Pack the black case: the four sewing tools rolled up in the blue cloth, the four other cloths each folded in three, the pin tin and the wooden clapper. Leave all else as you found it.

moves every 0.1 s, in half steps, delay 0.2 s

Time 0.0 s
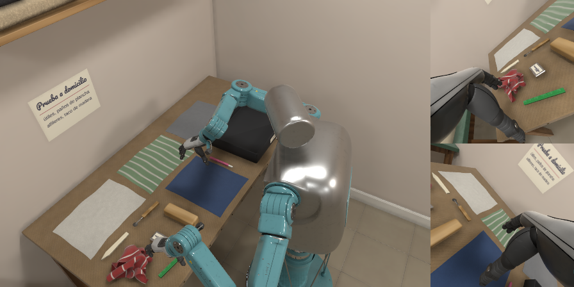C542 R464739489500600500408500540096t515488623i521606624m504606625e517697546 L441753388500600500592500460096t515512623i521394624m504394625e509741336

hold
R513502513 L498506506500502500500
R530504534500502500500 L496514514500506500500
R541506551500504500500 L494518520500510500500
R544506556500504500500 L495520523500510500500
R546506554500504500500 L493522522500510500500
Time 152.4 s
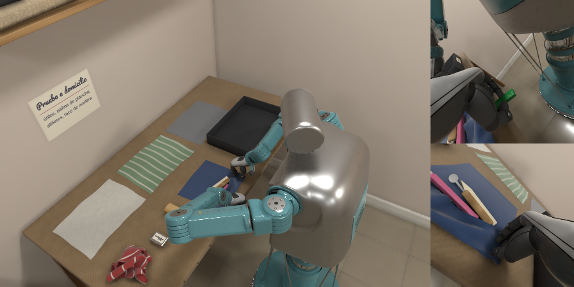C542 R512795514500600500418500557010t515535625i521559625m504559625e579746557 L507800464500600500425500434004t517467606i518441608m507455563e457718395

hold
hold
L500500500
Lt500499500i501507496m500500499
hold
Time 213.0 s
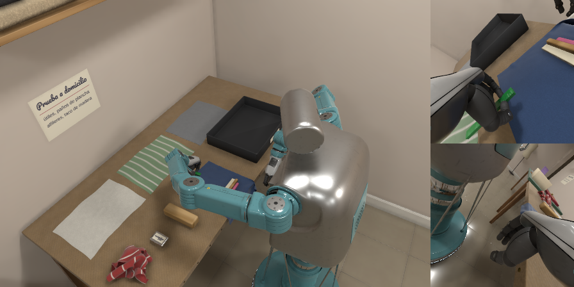C542 R552802507499600500438500422027t515526624i521568625m504568626e617724567 L459787513499600499452499412003t518467606i518441608m507455562e465718429

R511500512t500495500i500504500m500504500 L526494493498470499500e494448491
R509498508 L529496493498468499500e500438500
R506500506 L530496491497464501500e508430510
L533496490497464501500e516428520
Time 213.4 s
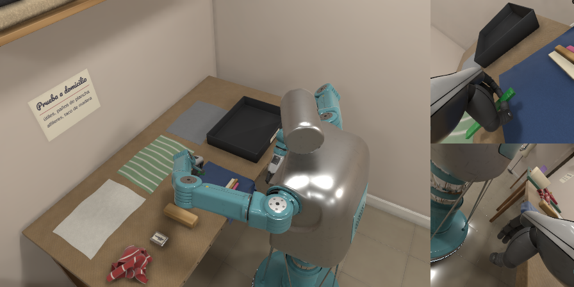C542 R555802510500600500437500423035t515522624i521572625m504572626e622722566 L465786512499600498469498405003t518467606i518441608m507455562e462710425

R500500500 L533496490497466501500e524428528
L532496492497466498500e529436532
L533496490497464498500e518464519
L535498490496462499500e498500496
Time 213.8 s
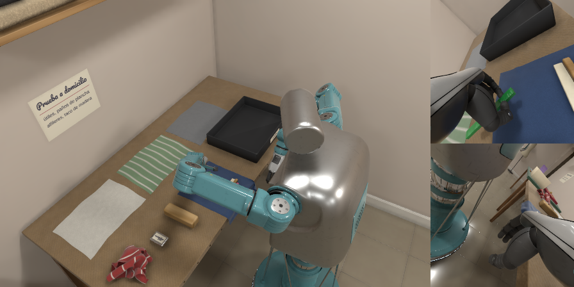C542 R556802511500600500437500423040t515519624i521574625m504574626e623721566 L471786509499600496494496400003t518467606i518441608m507455562e465695429

L534498492496460499500e483530482
L533496493498460499500e484538485
L533496493498462499500e492532497
L533498493496464499500e497532505
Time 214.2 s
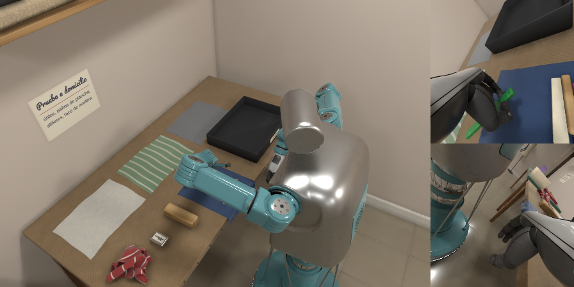C542 R556802511500600500437500423040t515519624i521574625m504574626e623721566 L478785507501600493521493402003t518467606i518441608m507455562e466693429

L533498493496466499500e501530510
L532498492497466498500e502530511
L529498493497468498500e504526512
L528500494495472497500
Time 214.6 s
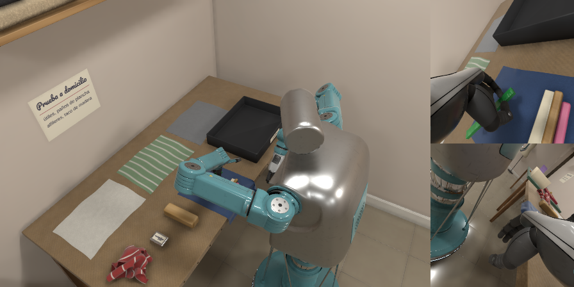C542 R556802511500600500437500423040t515519624i521574625m504574626e623721566 L485784505504600491546491412003t518467606i518441608m507455562e465700430

L525500495497476498500
L524500497497480498500
L521502497495482497500
L518504498495484497500
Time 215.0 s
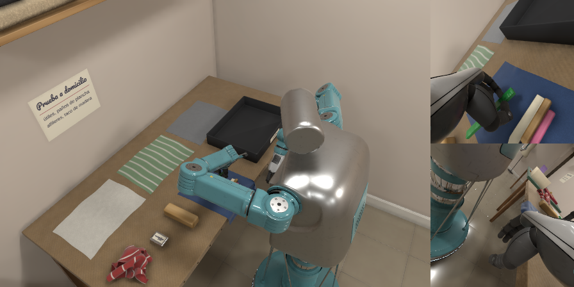C542 R556802511500600500437500423040t515519624i521574625m504574626e623721566 L491784504508599490563488424003t518467606i518441608m507455562e466704433

L517508499496484495500
L519512501494486494500
L518514502493486493500
L516516501493488493500
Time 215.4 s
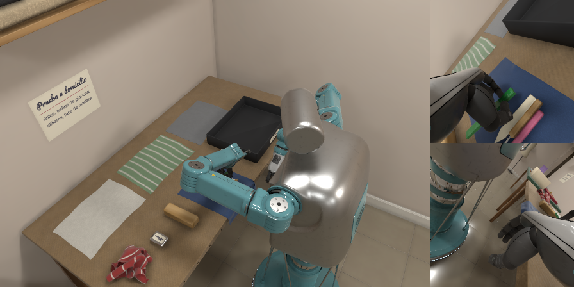C542 R556802511500600500437500423040t515519624i521574625m504574626e623721566 L496785503512599489572484433003t518467606i518441608m507455562e468705436

L514516500494488494500
L513516502494490494500
L512514501497492493500
L509510501496494495500
